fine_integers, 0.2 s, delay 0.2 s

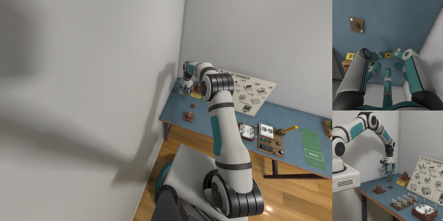R 650 356 934, -1 0 -100, 64 77 -1, 36, tips 0 -26 147, 25 -8 147, 16 21 147, -15 21 147, -24 -8 147. Base. Camera 4 218 1738, 44 21 -87, 43 -90 0
65036,35609,93391,-10719,-29457,102,3640,0,-2595,14655,2495,-780,14689,1552,2142,14661,-1511,2139,14704,-2403,-764,14656,0,0,0

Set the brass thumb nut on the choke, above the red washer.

65955,36171,91673,-9264,-30047,9,3687,0,-2564,14654,2486,-767,14693,1537,2110,14648,-1554,2213,14700,-2438,-769,14669,-12,-4,0
